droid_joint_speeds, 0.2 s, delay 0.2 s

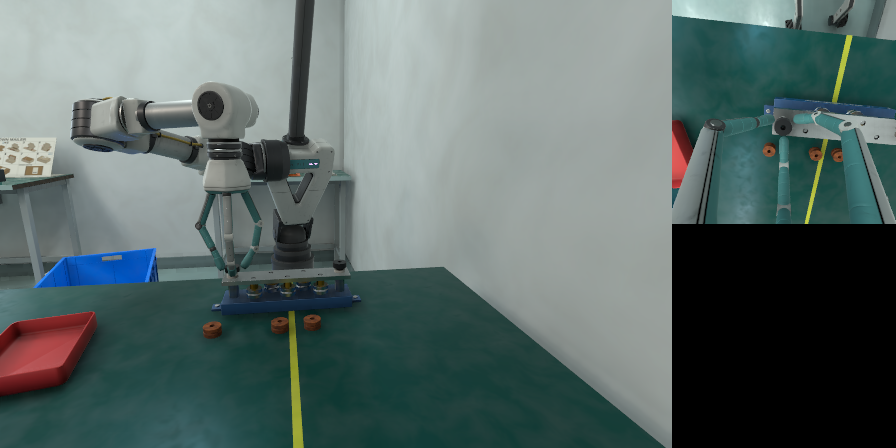R joints 138 59 -105 115 107 -93 4, 610 -284 86, 0 0 -100, 62 78 0, 34, tips 0 -23 199, 20 12 199, -21 12 199. Torso joints 120. Base. Camera 1295 -349 329, -90 37 -24, 38 93 0

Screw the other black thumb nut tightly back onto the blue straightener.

[-0.08, 0.01, 0.09, -0.01, -0.02, -0.05, -2.25, 0.80, 0.000, 0.000, 0.000, 0.000, 0.000, 0.000, 0.000, 0.000, 0.000, -0.001, 0.000, 0.000, 0.00]
